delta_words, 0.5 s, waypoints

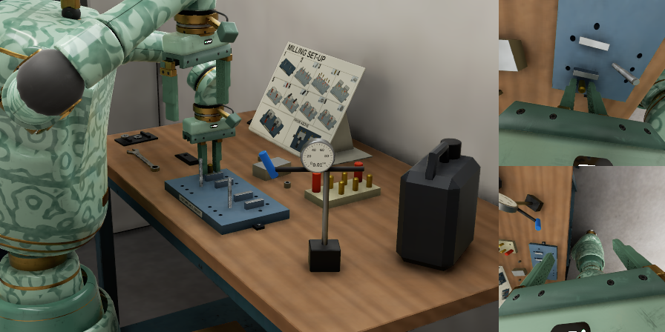R -85 382 1298, -1 100 0, -63 0 -77, 110. L -94 675 1776, 0 100 0, -87 0 -49, 21. Base. Camera 716, 0 35 94, 100 1 0

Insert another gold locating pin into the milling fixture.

R right 0 L right 48 up 54 near 10 ccw 10 B500500500
